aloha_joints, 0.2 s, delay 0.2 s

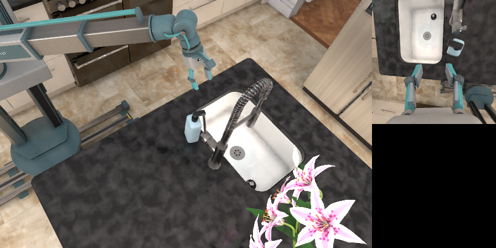R joints -46 107 184 207 -8 -86 44, 689 627 263, 34 16 -93, 6 -99 -15, 54. Torso joints 644. Camera 1132 140 1052, -36 36 -86, 60 79 8
[-0.811, 1.869, 0.184, 0.207, -0.141, -1.505, 0.766, 0.56, 0.644]

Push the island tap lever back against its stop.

[-0.884, 1.891, 0.165, 0.188, -0.168, -1.537, 0.830, 0.99, 0.644]
